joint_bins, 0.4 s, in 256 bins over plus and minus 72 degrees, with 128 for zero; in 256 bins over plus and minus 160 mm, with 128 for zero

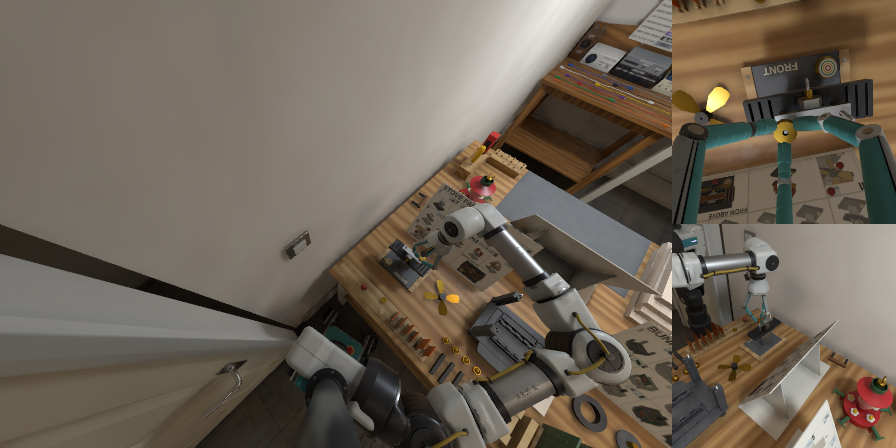R joints 107 39 -98 98 -79 88 -158, 513 -95 184, 0 3 -100, 81 58 2, 18, tips 0 -15 199, 15 8 199, -13 8 198. Torso joints 317. Base. Camera 85 28 1023, 39 26 -88, 54 -84 -1

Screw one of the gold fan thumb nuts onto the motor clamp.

126 128 127 129 126 127 128 5 128 128 128 128 128 128 128 128 128 128 128 128 128
